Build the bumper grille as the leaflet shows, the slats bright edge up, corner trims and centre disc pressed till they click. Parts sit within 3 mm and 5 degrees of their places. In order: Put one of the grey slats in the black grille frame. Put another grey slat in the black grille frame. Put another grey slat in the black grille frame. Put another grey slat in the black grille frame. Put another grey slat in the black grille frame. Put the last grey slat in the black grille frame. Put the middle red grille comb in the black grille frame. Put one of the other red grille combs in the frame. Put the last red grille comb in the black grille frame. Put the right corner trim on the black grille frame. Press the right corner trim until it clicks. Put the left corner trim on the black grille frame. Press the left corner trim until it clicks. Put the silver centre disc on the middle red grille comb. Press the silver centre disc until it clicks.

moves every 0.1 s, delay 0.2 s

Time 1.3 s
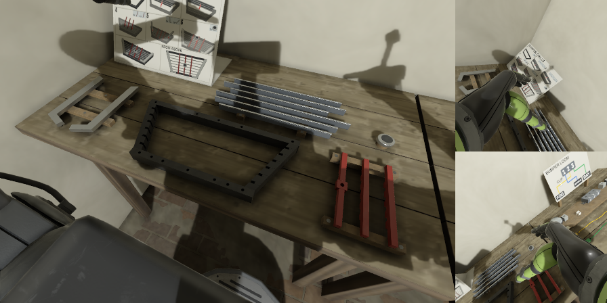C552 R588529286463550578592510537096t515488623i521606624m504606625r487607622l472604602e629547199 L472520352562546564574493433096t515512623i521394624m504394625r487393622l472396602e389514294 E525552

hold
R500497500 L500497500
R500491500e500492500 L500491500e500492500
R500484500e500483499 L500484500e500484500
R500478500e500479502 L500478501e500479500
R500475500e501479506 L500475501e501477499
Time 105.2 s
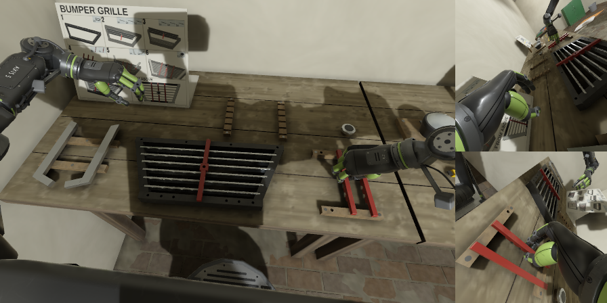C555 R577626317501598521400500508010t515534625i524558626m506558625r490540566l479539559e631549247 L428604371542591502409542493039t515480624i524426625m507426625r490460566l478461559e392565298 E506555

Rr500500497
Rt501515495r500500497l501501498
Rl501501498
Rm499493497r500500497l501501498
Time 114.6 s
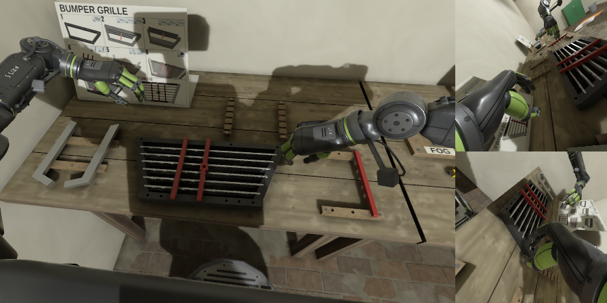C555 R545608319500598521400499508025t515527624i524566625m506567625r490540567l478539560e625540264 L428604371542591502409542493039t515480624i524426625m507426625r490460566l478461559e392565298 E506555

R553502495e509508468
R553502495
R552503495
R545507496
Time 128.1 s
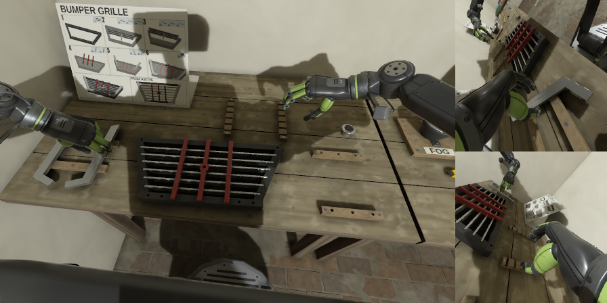C555 R546604358459591512413458525056t515511624i523582625m506582625r490540566l478539560e614562280 L404623336501599517400500509039t515480624i524426625m507426625r490460566l478461559e369555263 E506555

L501505499
hold
hold
Lt500495500i500505500m500505500
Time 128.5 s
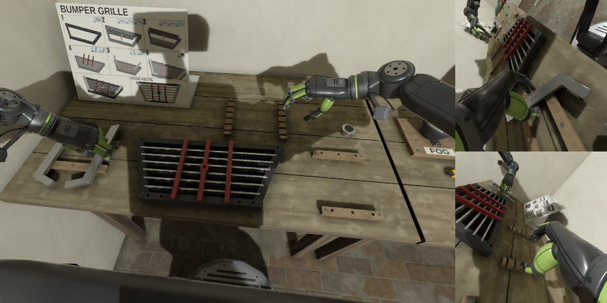C555 R546604358459591512413458525056t515511624i523582625m506582625r490540566l478539560e614562280 L404627336501599516400500509039t515480624i524426625m507426625r490460566l478461559e369557264 E506555

hold
Lt500495500i500505500m500505500
Lt500496500i500505500m500505500
Lt500496500i500505500m500505500
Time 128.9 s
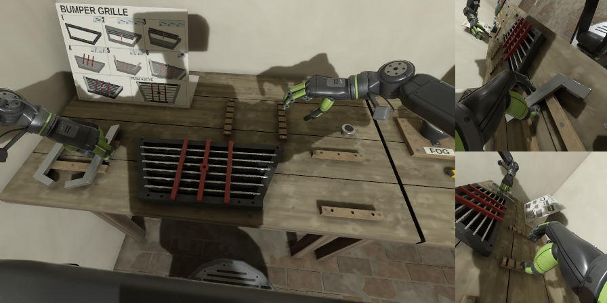C555 R546604358459591512413458525056t515511624i523582625m506582625r490540566l478539560e614562280 L404627336501599517400500509031t515476624i524430625m507431625r490460566l478461559e369557264 E506555

Lt500496500i500505500m500505500
Lt500496500i500505500m500505500
Lt500499500i500501500m500501500
Lt500491497i499504498m499504498r500500498l501499499
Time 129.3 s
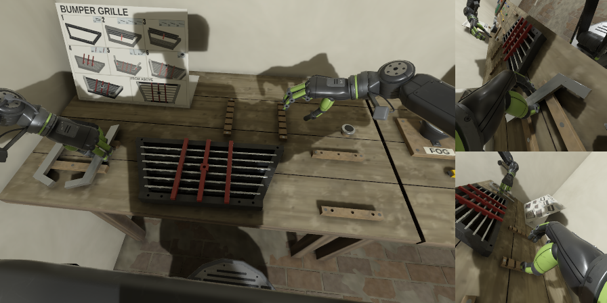C555 R546604358459591512413458525056t515511624i523582625m506582625r490540566l478539560e614562280 L404627336501599517400500509022t515473625i524436626m507436626r490460566l478461559e369557264 E506555

Lt501482494i498507497m499507496r500500497l501500497
Lt502478493i498510497m499509496r500500497l501500497
Lm500509496r500500497l501500497
Lm500510496r500500497
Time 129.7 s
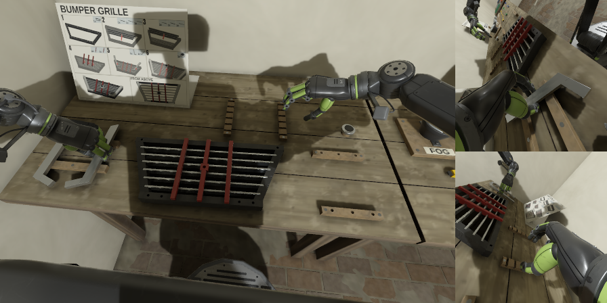C555 R546604358459591512413458525056t515511624i523582625m506582625r490540566l478539560e614562280 L404627336501599517400500509019t515471624i523436625m506437625r490460564l479461557e369557264 E506555

Lr500500497l500500498
Lr500500497l500500498
L501497499
L501489499r500499497l500499498
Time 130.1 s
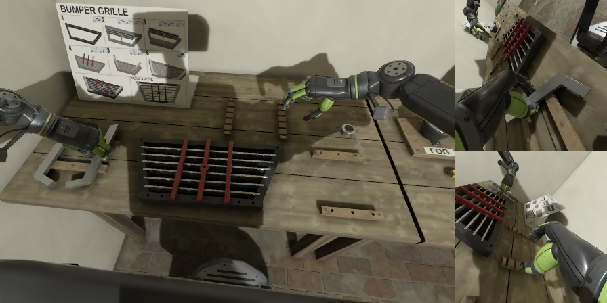C555 R546604358459591512413458525056t515511624i523582625m506582625r490540566l478539560e614562280 L404627336501599517400500509019t515471624i523437625m506437625r490460561l479461555e369557264 E506555

L501480499
L501473499
L503469499r500499499l500499499
L512473497500501500500
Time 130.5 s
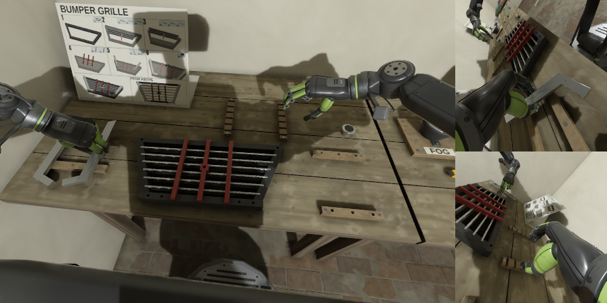C555 R546604358459591512413458525056t515511624i523582625m506582625r490540566l478539560e614562280 L404621336501599517400500509019t515471624i523437625m506437625r490459558l479460552e369555263 E506555

L524480495500503500500
L538488493500503500500r499499499l500499499
L549495492500504500500
L553498491500504500500
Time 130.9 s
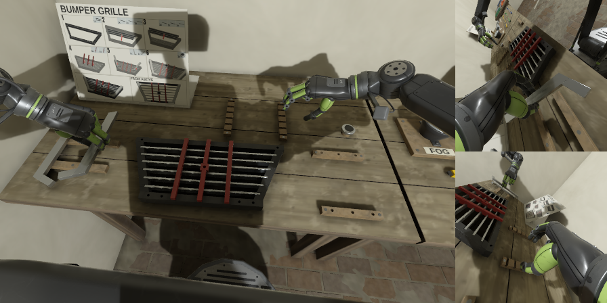C555 R546604359459591512413458525056t515511624i523582625m506582625r490540566l478539560e614562280 L414611335502599517401500512019t515471624i523437625m506437625r490458557l478459551e369553263 E506555

L553499491500504500500
L553499491501504500500
L553499490501505500500
L553498490500505500500
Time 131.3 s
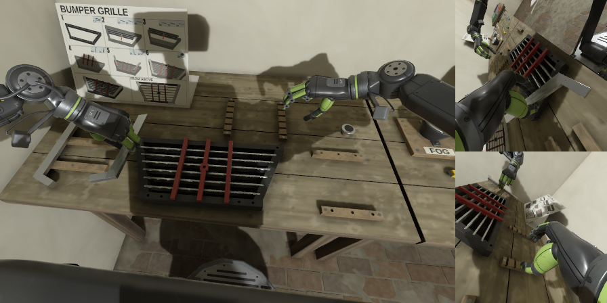C555 R546604358459591512413458525056t515511624i523582625m506582625r490540566l478539560e614562280 L434611332502599517402499518019t515471624i523437625m506437625r490458556l478458551e370556267 E506555

L553498491500504500500e517511530
L553499491500504500500e519510531
L553499491500504499500
L553499491500504499500
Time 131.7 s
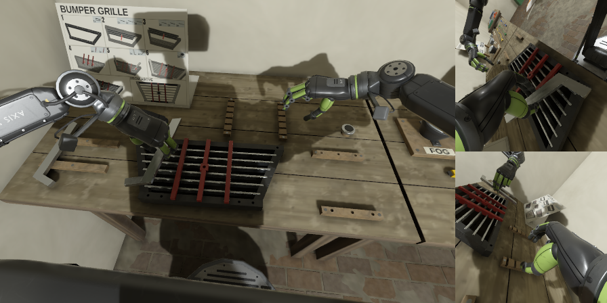C555 R546604358459591512413458525056t515511624i523582625m506582625r490540566l478539560e614562280 L458611328503599517403499524019t515471624i523437625m506437625r490458556l478458551e376562279 E506555

L552499491501504500500
L552499491501505500500
L552498491500505500500
L552498491500504500500
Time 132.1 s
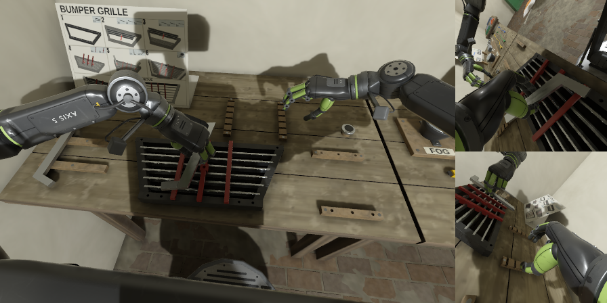C555 R546604358459591512413458525056t515511624i523582625m506582625r490540566l478539560e614562280 L484611325505599517405499532019t515471624i523437625m506437625r490458556l478458551e392568297 E506555

L552499491501504500500
L552499491501504499500t501480494r500499499
L551499491501504499500
L546503492501504499500e543502516
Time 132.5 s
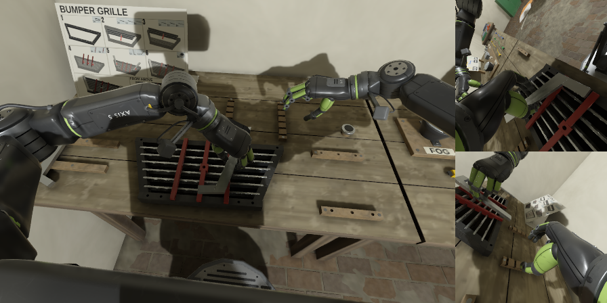C555 R546604358459591512413457525056t515511624i523582625m506582625r490540566l478539560e614562280 L505611321505599516407499537019t515471624i523437625m506437625r490458556l478458551e406571307 E506555

L537508493500503500500
L522513496500502500500
L508516498
L501510498
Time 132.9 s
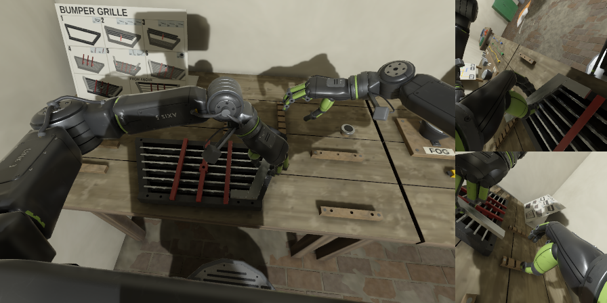C555 R546605358459590512413457525056t515511624i523582625m506582625r490540566l478539560e613562280 L523614318506599516409499542019t515471624i523437625m506437625r490457556l478458551e424573314 E506555

hold
L499499499
hold
hold
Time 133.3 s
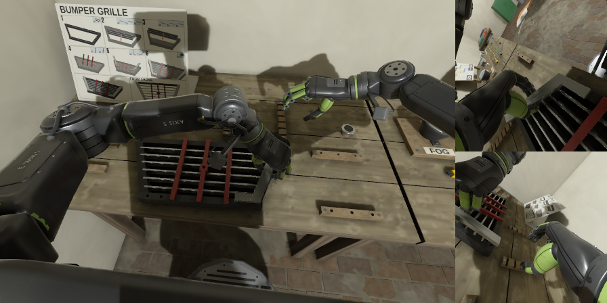C555 R546605358459590512413457525056t515511624i523582625m506582625r490540566l478539560e613562280 L525618318506599516409499542019t515471624i523437625m506437625r490457556l478458551e427575314 E506555

hold
L498499500
L497499500
hold
L498499499
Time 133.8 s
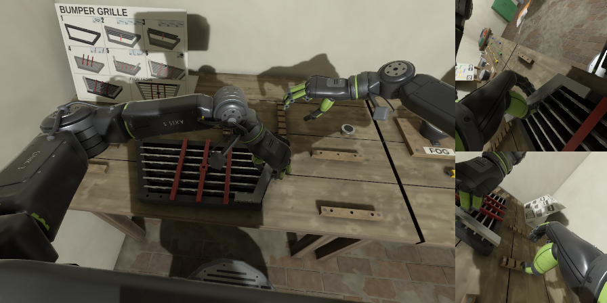C555 R546605358459590512413457525056t515511624i523582625m506582625r490540566l478539560e613562280 L525618318506599516409499542019t515471624i523437625m506437625r490457556l478458551e427575314 E506555

hold
hold
L499500499500500499500
L500502498498500499500
L501503498497501499500
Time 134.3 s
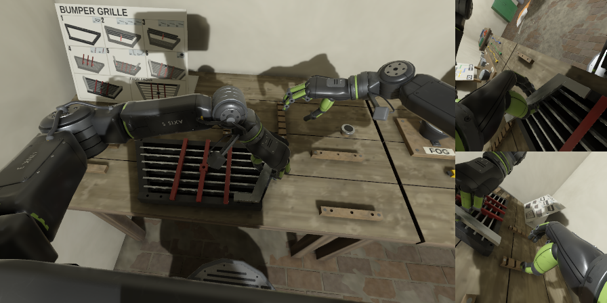C555 R546605358459590512413457525056t515511624i523582625m506582625r490540566l478539560e613562280 L524618319506599516409499542019t515471624i523437625m506437625r490457556l478458551e427575313 E506555

L501503498498501499500
L500504498499500499500
L499505498
L499505499
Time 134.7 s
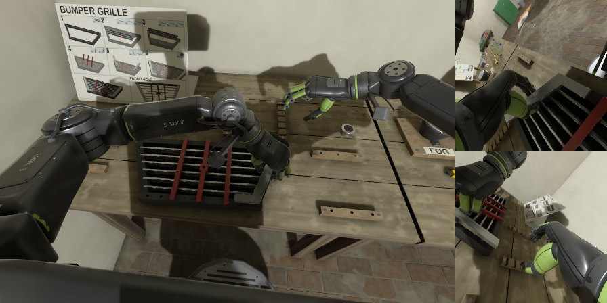C555 R546605358459590512413457525056t515511624i523582625m506582625r490540566l478539560e613562280 L525620318508599513410501543019t515471624i523437625m506437625r490457556l478458551e427577313 E506555

L499503499
hold
hold
hold
